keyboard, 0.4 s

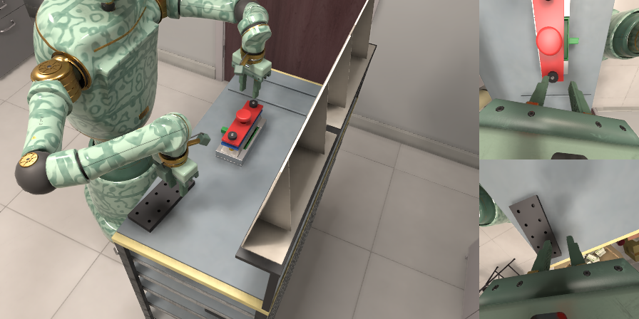R -121 856 604, 0 100 0, 77 0 -64, 30. L 66 819 948, -1 100 -1, -78 0 63, 39. Base. Camera 984, 3 77 63, 100 -4 0

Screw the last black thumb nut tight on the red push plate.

L> d31 f12 w90 q7
